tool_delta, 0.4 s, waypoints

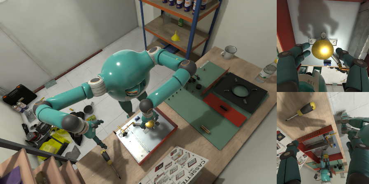R -307 771 239, 25 96 7, -33 1 94, 126, tips 0 -75 145, 12 74 147, -12 74 147. L -44 878 332, 1 100 0, -76 0 -65, 69, tips 0 44 146, 12 -42 147, -12 -42 146. Base. Camera 972, -11 83 54, 99 13 0

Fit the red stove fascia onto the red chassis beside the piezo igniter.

R500500500t500500500i500500500m500500500 L500500490499499500501t500500500i500499500m500499500 B500500500
